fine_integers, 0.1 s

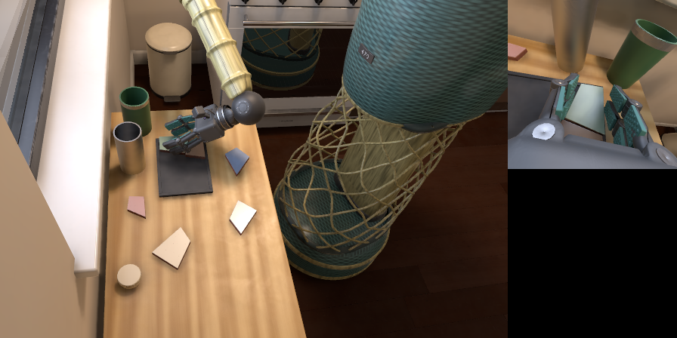R 727 -74 47, 75 -35 -56, -42 -91 0, 56. Camera 976 651 925, -36 -49 -79, -88 45 12
72676,-7420,4696,25487,-5537,13513,5608

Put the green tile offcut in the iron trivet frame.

72867,-7134,4771,25490,-5536,13521,4353
